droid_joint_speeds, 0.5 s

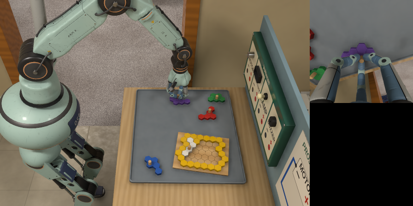R joints -15 40 97 -3 36 -114, 497 137 855, 0 1 -100, -65 76 0, 9, tips 0 -12 147, 11 6 147, -10 6 147. Torso joints 287. Base. Camera 484 -912 1898, -6 69 -72, 100 8 -1

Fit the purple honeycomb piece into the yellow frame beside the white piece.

[0.15, -0.18, -0.08, 0.03, 0.25, 0.54, 1.00, 0.000, 0.007, -0.004, -0.010, -0.006, -0.004, 0.007, -0.005, -0.004, 0.000, 0.000, 0.000, 0.000]
